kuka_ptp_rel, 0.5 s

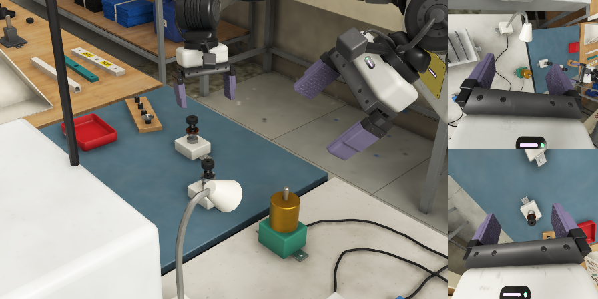R joints 86 25 -85 96 94 -85 143, 515 -34 965, -7 18 -98, 95 31 -1, 94. L joints 13 75 28 137 82 -95 -115, 377 408 1152, 68 -7 -73, 27 -90 34, 94. Torso joints 284. Base. Camera 540 1034 1490, -5 -85 -52, -100 5 1

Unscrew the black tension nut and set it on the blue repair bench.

R: PTP_REL {A1 7.96, A2 1.22, A3 -12.20, A4 -1.98, A5 0.41, A6 2.34, A7 7.08}
L: PTP_REL {A1 0.88, A2 1.24, A3 -0.41, A4 -0.52, A5 1.02, A6 0.38, A7 0.31}
SET_torso({t1 -6.5})
